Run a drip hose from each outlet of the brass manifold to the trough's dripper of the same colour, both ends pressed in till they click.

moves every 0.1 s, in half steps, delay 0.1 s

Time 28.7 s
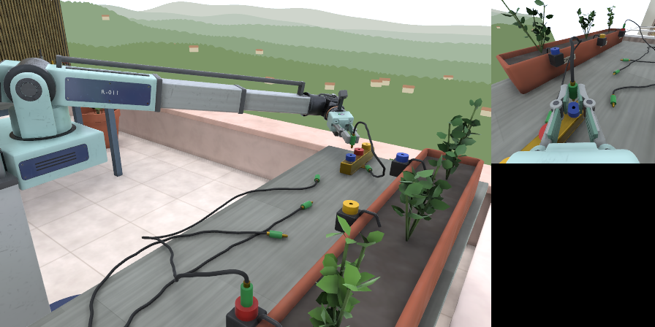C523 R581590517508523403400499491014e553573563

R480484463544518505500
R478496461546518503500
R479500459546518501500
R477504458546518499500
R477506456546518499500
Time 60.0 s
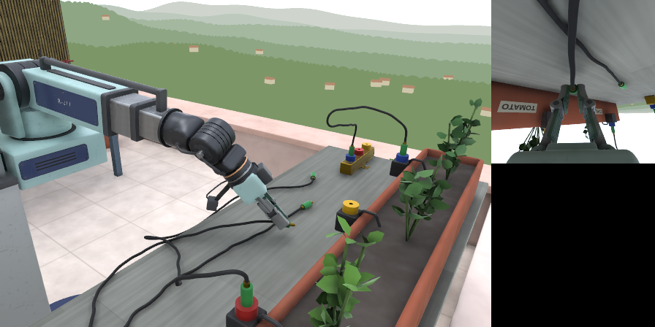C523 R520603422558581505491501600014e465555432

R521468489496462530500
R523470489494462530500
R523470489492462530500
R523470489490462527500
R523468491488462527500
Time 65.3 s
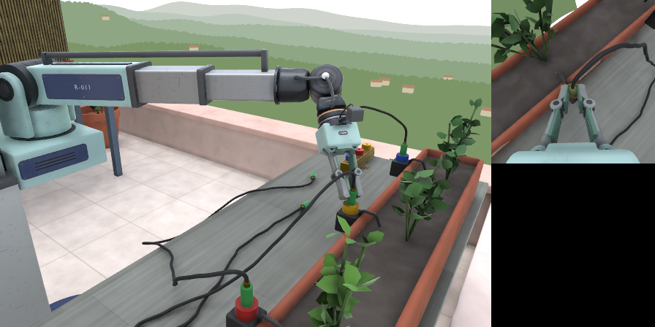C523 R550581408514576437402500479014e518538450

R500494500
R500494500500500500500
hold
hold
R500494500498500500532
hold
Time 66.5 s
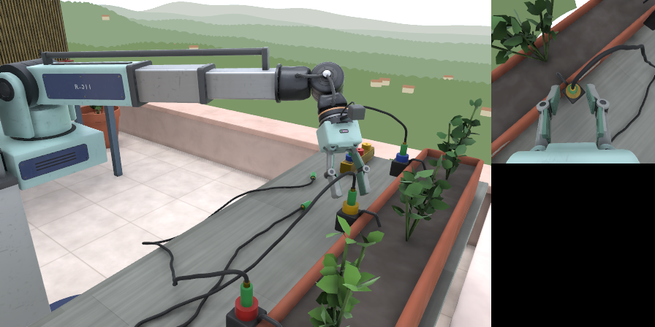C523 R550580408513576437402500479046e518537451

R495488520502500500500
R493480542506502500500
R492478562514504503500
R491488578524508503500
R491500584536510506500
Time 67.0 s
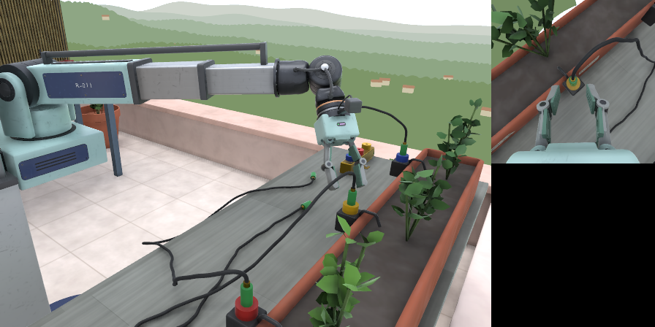C523 R549577416512579440402500480046e518533456

R489510585542512507500
R489516583546512507500
R487520585548512507500
R485522585548512507500
R485524585548512505500
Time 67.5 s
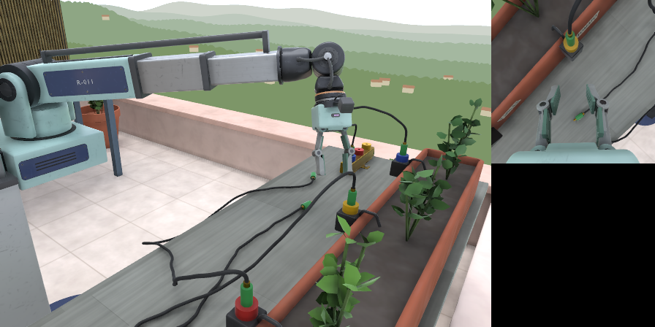C523 R547579434504594466401501489046e520528458

R485524583546512503500
R485526583548512503500
R485526583548512503500
R487528583548512501500
R489528583546512501500
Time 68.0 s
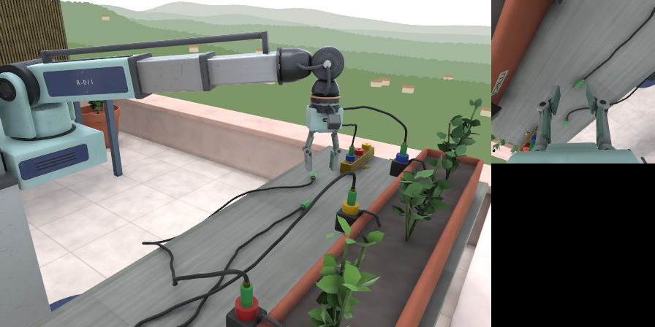C523 R544584451500600499400500498046e519530457

R489530583546512499500
R491530584548512499500
R493530584548512497500
R497532584548512497500
R501532584546512497500
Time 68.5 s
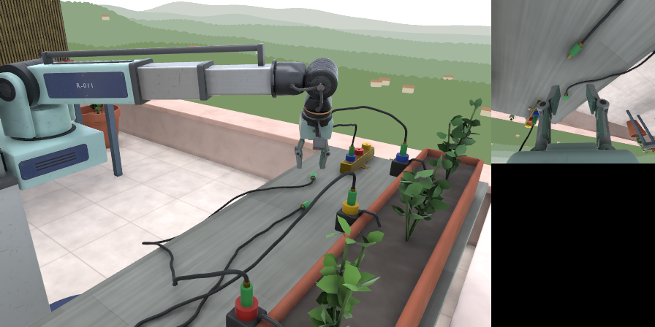C523 R542591469503595532400501506046e515539456

R505532584546514495500
R511532583546514495500
R519530583547514493500
R529530580547512493500
R537528574545512493500
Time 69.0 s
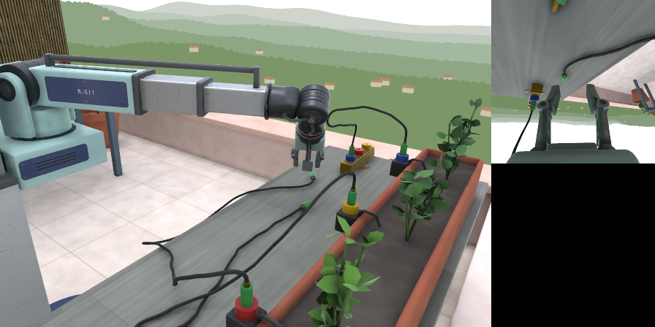C523 R544597487510579561401500516046e514553458

R540522561534510494500
R537516544522506495500
R524510526
R513510513
R504508504
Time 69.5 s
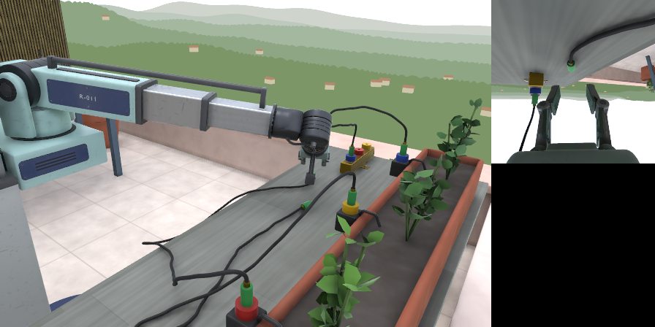C523 R551602497516565574402500521046e517562460

hold
R500502500
hold
hold
R502518506500500500487
R503536512502502500484
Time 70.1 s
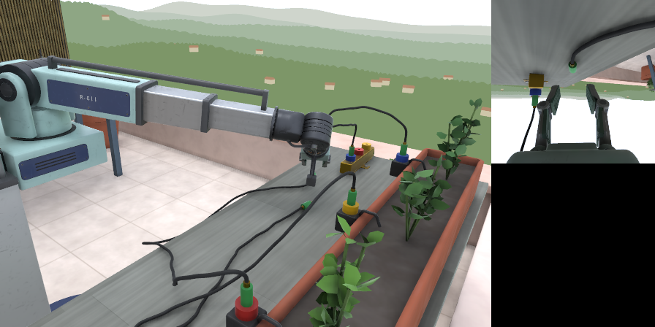C523 R551603498516565575402500521046e517563460

R503552514
R501558510
R500548506
R500532502
R500518500
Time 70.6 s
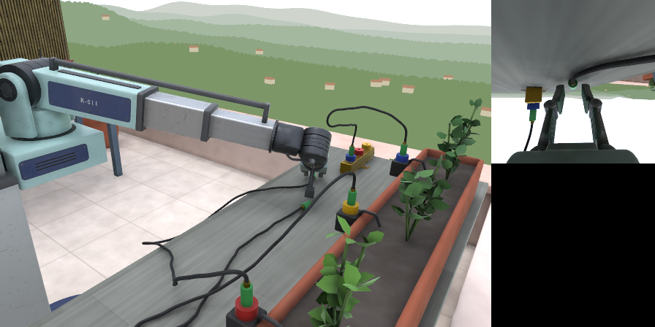C523 R551613500517564575402500522030e518572462

R500506500
hold
R500500500500500500490
R500500500500500500490
R500500500500500500490
R500500500500500500472
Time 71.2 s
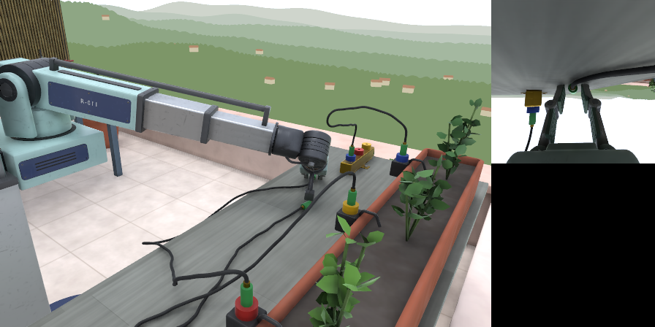C523 R551614500517564575402500522020e517573462

hold
hold
hold
hold
R500488500
R496476500498500500500
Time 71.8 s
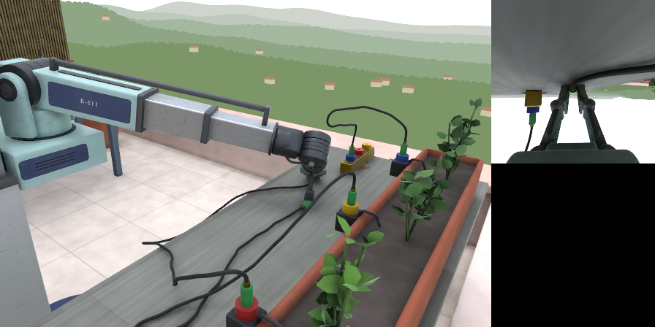C523 R551614500517564575402500522014e517573462

R476458505490498501500
R455446509482498505500
R442430522470496506500
R450420533461496508500
R481420547455496509500
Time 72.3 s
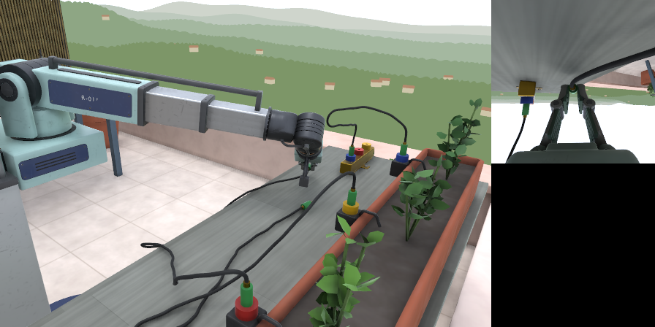C523 R545603502514573567402500521014e511557469

R517430553453496509500
R551446555451496509500
R567460552451496509500
R575472547451498509500
R576480541453498509500
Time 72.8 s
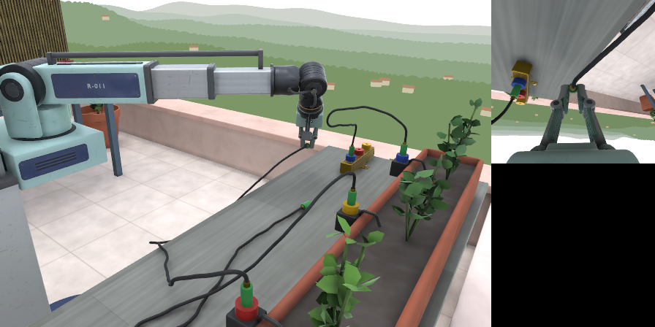C523 R550591512507592539402500518014e523538493

R574486539453498507500
R572488535451498507500
R570492534451498507500
R568494532451498509500
R566496530451498507500
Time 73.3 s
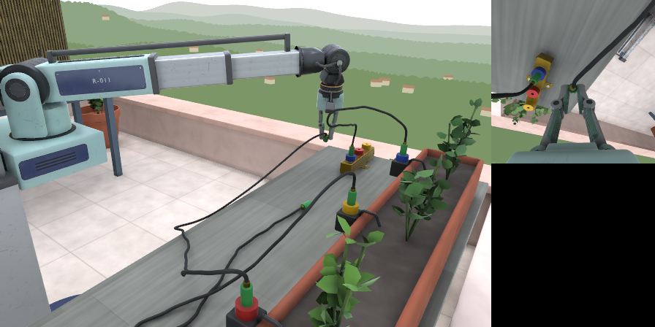C523 R566588520501600505401500516014e542533516

R566498528451500507500
R565500526451500507500
R563502526451498507500
R561504526451498507500
R559504524451498507500
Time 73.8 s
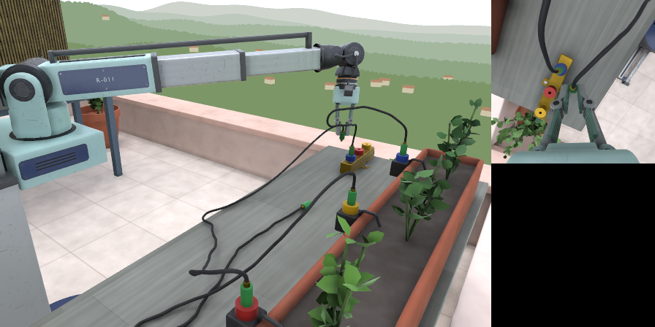C523 R579588526496595470401500515014e559536539

R559506524451498507500
R557508520451500507500
R547514515460500506500
R538520508470500504500
R524520503
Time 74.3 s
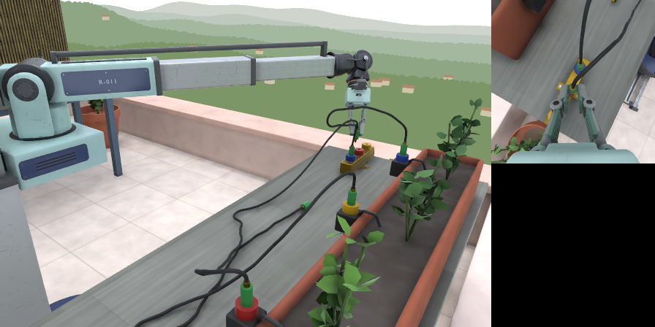C523 R591590530492580441401500515014e572545557

R512518503
hold
R500506500
hold
hold
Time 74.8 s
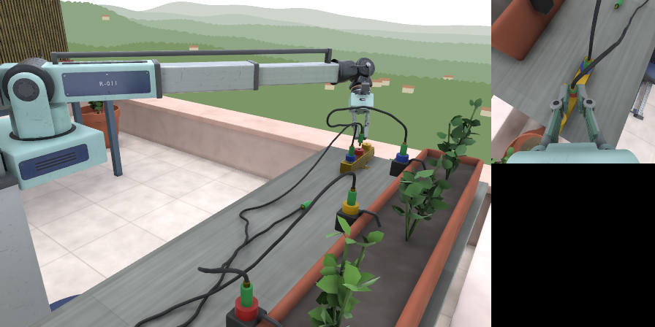C523 R593593530491577437401500514014e574548558

hold
hold
R500506500
R500512500
R500518500
R500520500
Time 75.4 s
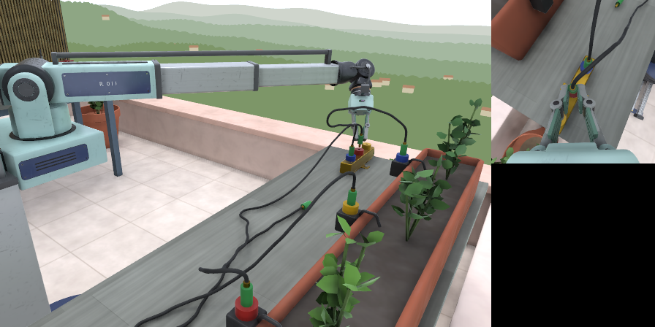C523 R593594530491577437401500514014e574550558

R500522500
R500524500
R500528500
R500536500504500500500
R500540498
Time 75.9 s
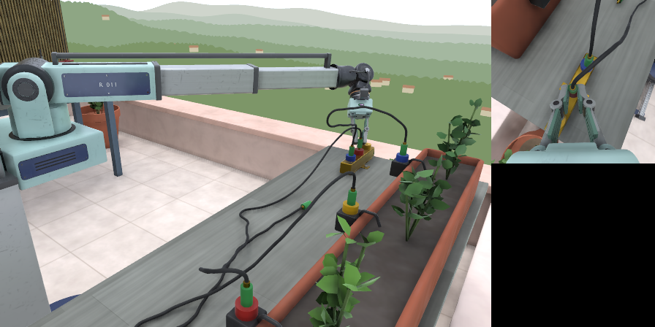C523 R593597530492577437401501514014e574553559

R500542498
R500544498
R500540498
R500520498
R500506500504500502500
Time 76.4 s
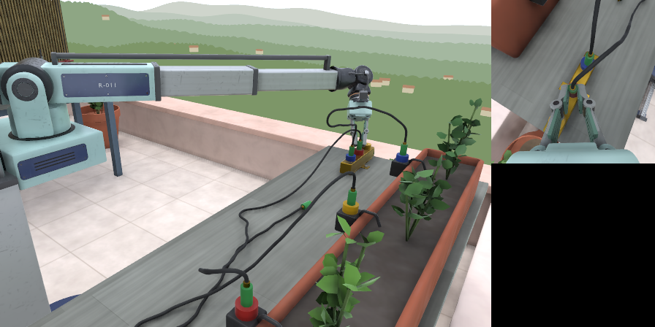C523 R593599530492577437401501514014e574555559

R500500500502500502500
R500494500
hold
hold
R500494500500500500532
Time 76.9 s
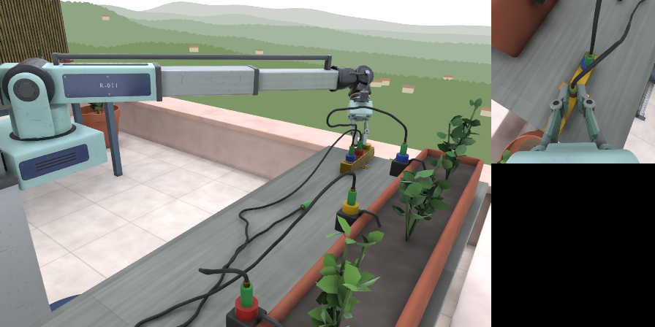C523 R593599530491577437401500514014e574554558

hold
hold
hold
hold
hold
R500500502
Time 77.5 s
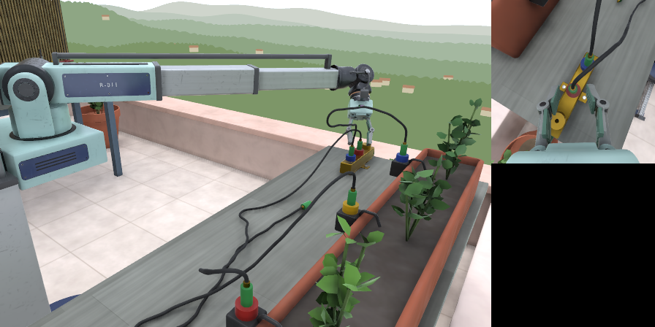C523 R593598530491577437401500514046e574553558

R501494510
R501484522
R490470537506502498500
R471460548512506499500
R443456541524512495500
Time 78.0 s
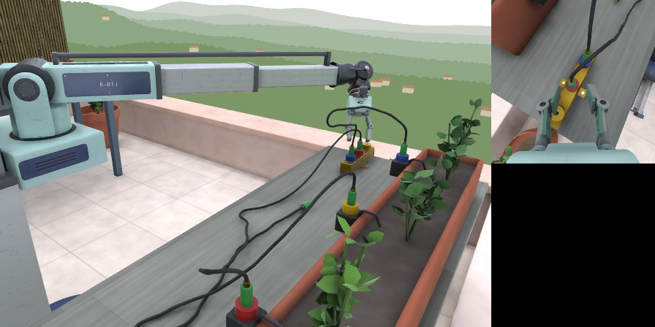C523 R591594535491579439401500515046e573549562

R418456523534516494500
R404466494541518490500
R400474470545520489500
R403484448545520489500
R410492432545522487500
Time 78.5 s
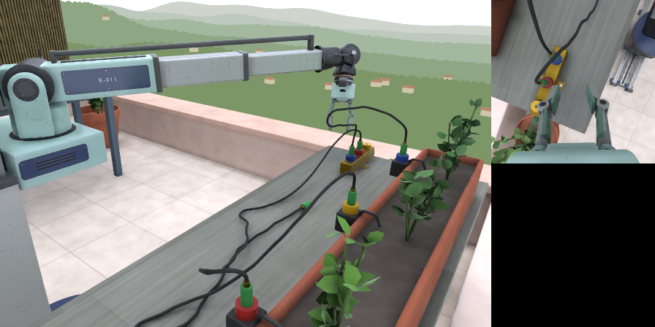C523 R573587534490593465404501528046e554535547

R417496421543522487500
R423502413543520485500
R428506407543520483500
R432508406543520483500
R438510404541520481500
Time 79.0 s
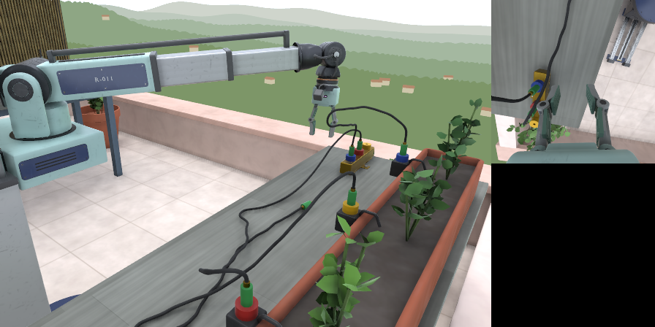C523 R556587516499600496409500542046e533532515

R442512402541520479500
R444514398540520476500
R446516396540520476500
R450518397538520476500
R454520397538520474500
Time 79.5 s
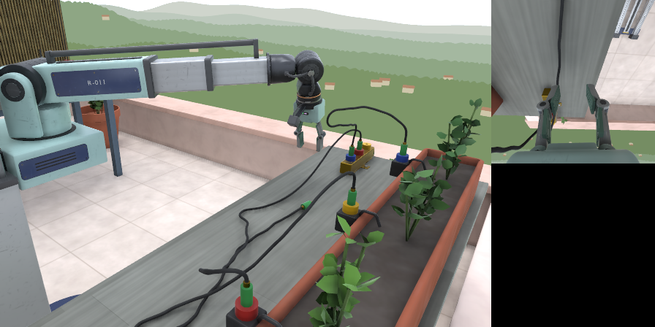C523 R545590495516596524416500555046e511537483

R456522395536520474500
R461522393536520472500
R465526394536520472500
R470526394534520470500
R477530392534520468500
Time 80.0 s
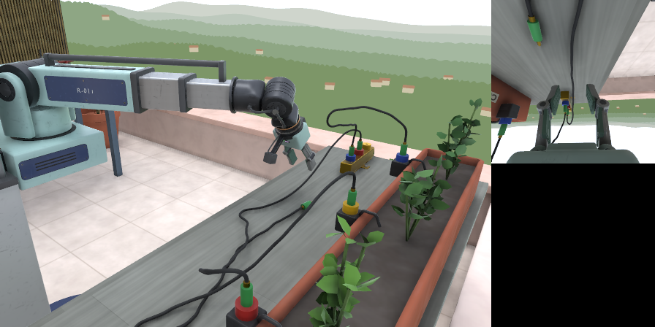C523 R537595473539581544425500566046e491549455

R486530395530520468500
R498530410524516475500
R508526430515510485500
R511520459508504493500
R509514479502502496500
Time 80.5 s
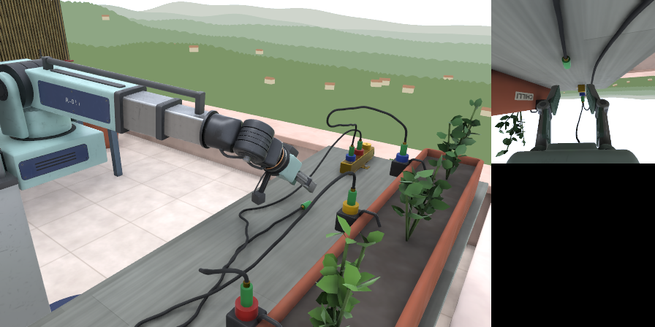C523 R536601456556565552432500573046e482561437

R504510492
hold
hold
hold
hold
R502518504500500500487
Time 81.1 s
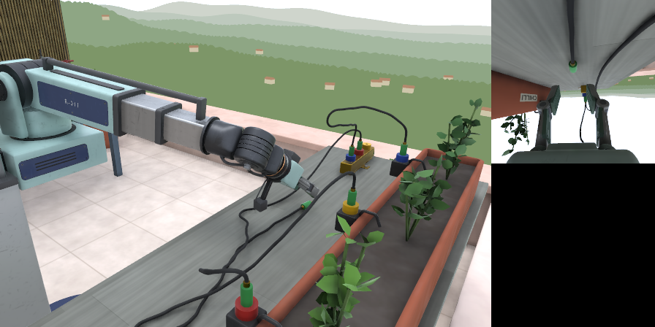C523 R537602455556565551433500574046e482562436

R505536508500500500484
R507554508
R508558506
R504548502502502500500
R502532502
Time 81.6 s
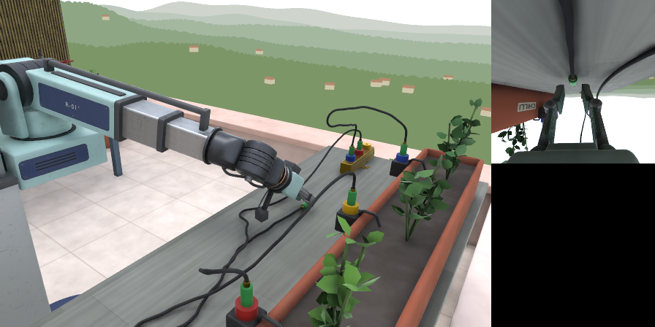C523 R538612456557564551433500574030e483570437

R500516500
hold
R500502500
R500502500498500500470
hold
hold
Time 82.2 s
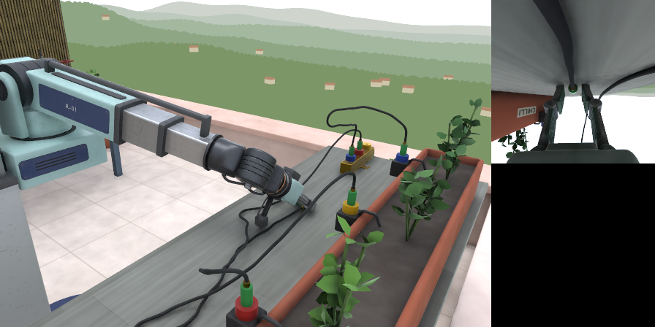C523 R538614456557564551433500574028e483572437

hold
hold
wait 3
R502490500
R500476504500498502500
R495458524496496506500
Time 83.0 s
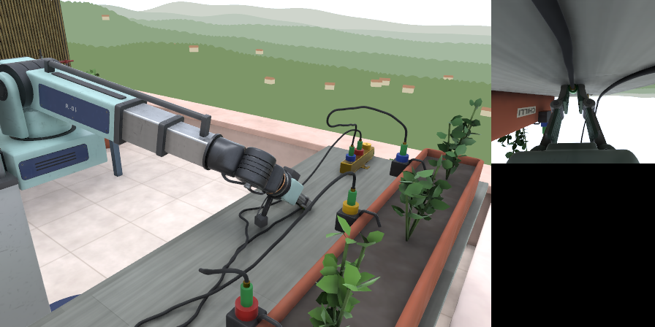C523 R538613456557564551433500574014e483571437

R491448546489492511500
R492442570481486519500
R495442584476480525500
R504444592472478526500
R512448595468476528500
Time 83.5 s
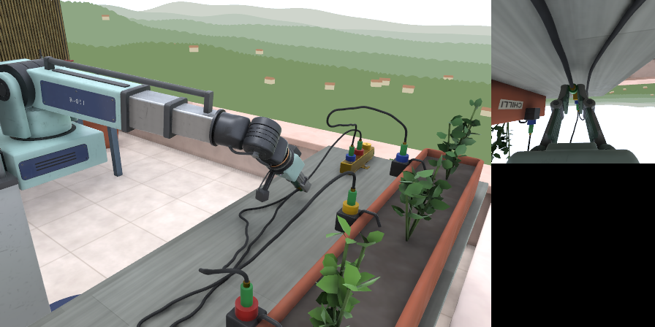C523 R537602468544576548427500568014e489555451

R520452597466476526500
R528456598466476526500
R536462600466476524500
R542468599464476524500
R548472599465476522500
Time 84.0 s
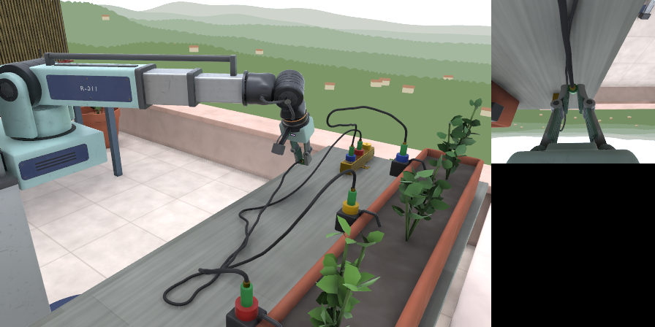C523 R542593488521592533416500554014e507540475

R552476597463478522500
R558480596463478520500
R560484592463478518500
R565488590461476516500
R569490588461476516500
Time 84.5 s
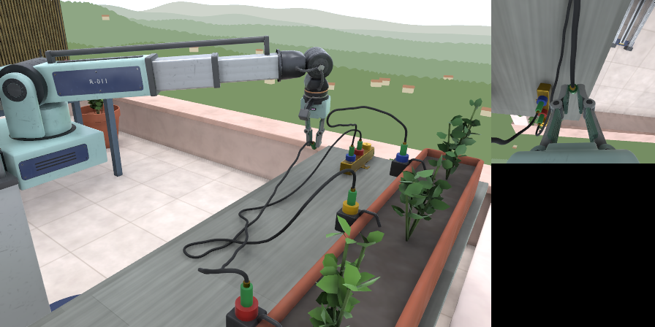C523 R553588508504600508408500540014e528533505

R573494587459476513500
R577496583459476513500
R579498579459476512500
R582500575459478510500
R584504571457478507500
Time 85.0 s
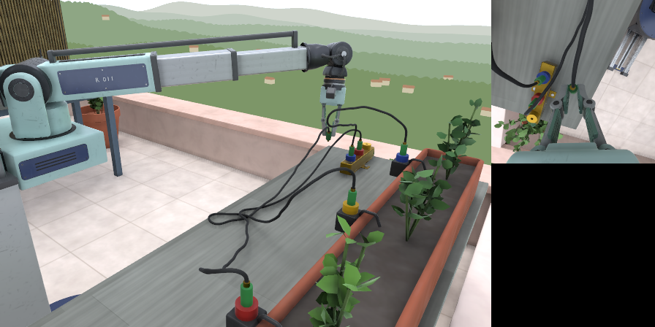C523 R569587526495598479403500523014e549534535

R588506568458476505500
R590508564458476505500
R595510558458476503500
R597512548458478503500
R598514538460478502500
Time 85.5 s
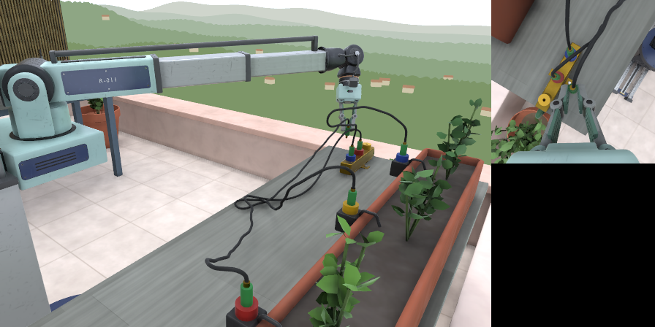C523 R588589539497586450400500506014e567541562

R583514525470484500500
R561512514482490499500
R534514504
R516512501
R504510500
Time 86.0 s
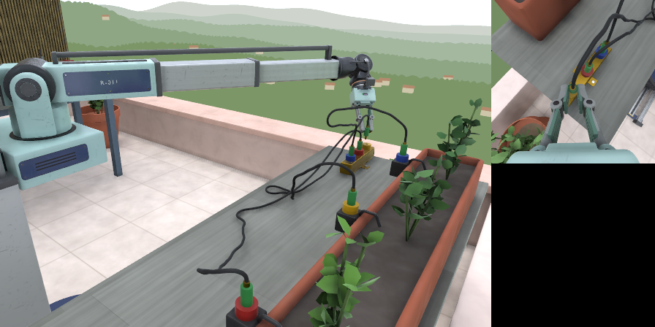C523 R602592543502577436400500498014e577548571

hold
hold
hold
R502508500
R504514498
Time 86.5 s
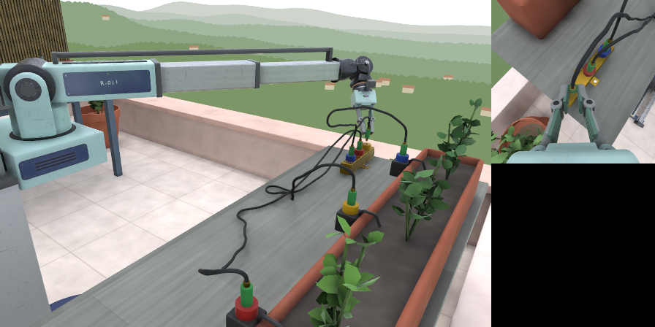C523 R602593543502577436400500497014e577549571

R504520498
R502522498
R500524500
R500526500
R500530500
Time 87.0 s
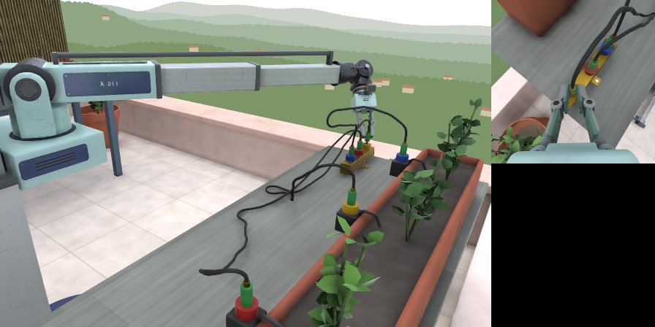C523 R602596543502576436400501498014e578552571

R500536500504498502500
R500540500
R500546498506500502500
R500542498
R500538498
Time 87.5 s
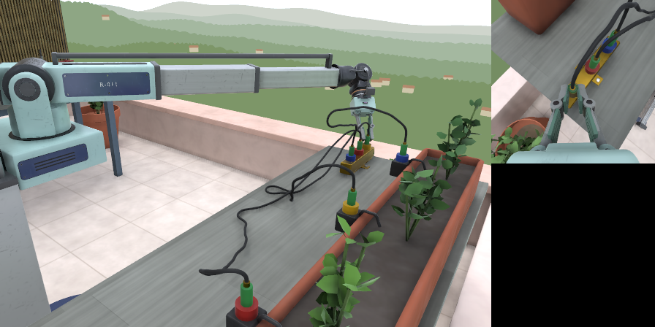C523 R602598543503576435400501497014e578555571

R500524500
R500510500504500502500
R500502500502500502500
R500498500
R500496500
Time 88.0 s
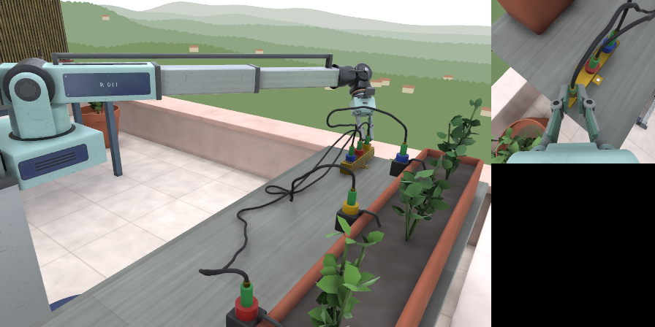C523 R602598543502576435400501497014e578554571

hold
hold
hold
R500496500500500500532
hold
hold
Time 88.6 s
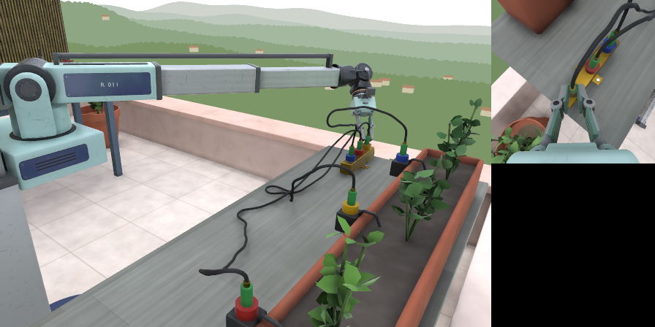C523 R602598543502577436400500497016e578553571

hold
hold
hold
R500498504
R499494512
R498482526
